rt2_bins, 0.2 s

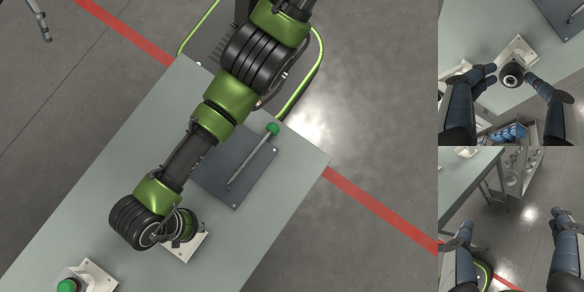R 547 -338 140, 70 36 -61, 47 -88 2, 126, tips 0 -75 146, 12 74 147, -12 74 147. L 698 240 172, 9 -11 -99, -61 78 -14, 46, tips 0 32 145, 12 -32 147, -12 -31 146. Base. Camera 690 358 1309, -17 -12 -98, -59 81 0

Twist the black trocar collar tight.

0 128 128 128 128 128 128 0 128 128 128 128 128 128 128 128 128 128 128 128 128 128 213 161 128 128 128 128 128 128 128 128 128 128 128 128
